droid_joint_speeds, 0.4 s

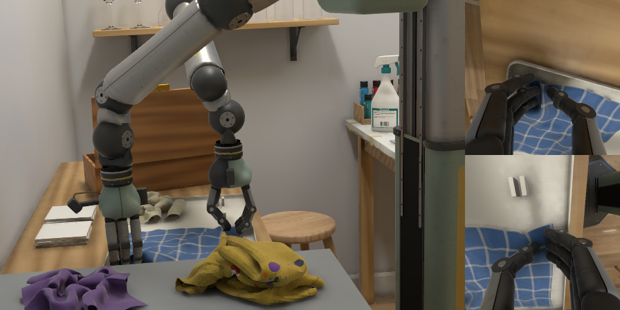R joints 66 8 -121 90 -55 -24 1, 349 -19 22, -1 1 -100, -98 18 1, 8, tips 0 -14 145, 23 12 147, 0 12 147, -23 12 147. L joints 68 1 -123 37 -53 11 -131, 593 106 22, -1 1 -100, 3 -100 -1, 11, tips 0 16 144, 23 -21 147, 0 -13 145, -23 -13 146. Torso joints 877. Base. Camera 666 1471 511, -21 -95 -22, -97 22 -5

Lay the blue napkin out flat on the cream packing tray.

[0.00, 0.00, 0.00, 0.00, 0.00, 0.00, 0.00, 0.93, 0.000, 0.000, 0.000, 0.000, 0.000, 0.000, 0.000, 0.000, 0.000, 0.000, 0.000, 0.000, 0.00, 0.00, 0.00, 0.00, 0.00, 0.00, 0.00, 0.76, 0.000, 0.015, 0.001, 0.000, -0.007, -0.001, 0.000, -0.020, 0.002, 0.000, -0.021, 0.003, 0.000, 0.000, 0.000, 0.000]
